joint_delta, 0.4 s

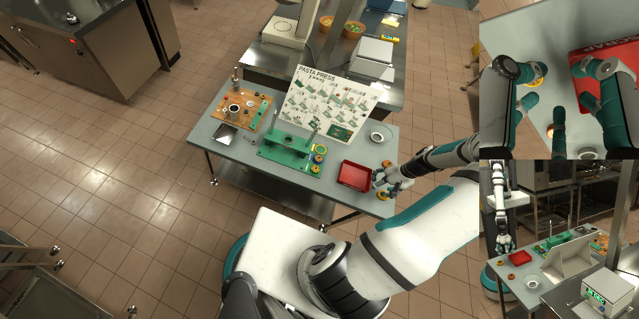R joints 27 44 102 1 34 -49, 533 -242 88, 0 1 -100, 94 35 0, 56, tips 0 -36 147, 34 -11 147, 21 29 147, -21 29 147, -34 -11 147. Torso joints 722. Base. Camera 2 212 890, 43 19 -88, 41 -91 0

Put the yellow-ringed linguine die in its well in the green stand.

R546556437493505428501t500500500i500500500m500501500r500500500l499500500 B500500500
